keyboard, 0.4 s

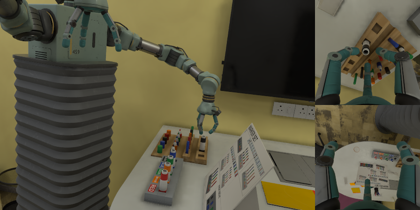R -191 17 796, 0 100 0, 52 0 85, 142, tips 0 -82 147, 71 41 147, -71 41 147. L 269 398 1317, 0 100 0, -58 0 -82, 46, tips 0 31 146, 26 -16 146, -27 -15 147. Base. Camera 534, 2 21 98, 100 -9 0

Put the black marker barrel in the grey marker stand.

L> d2 f3 w3 x1
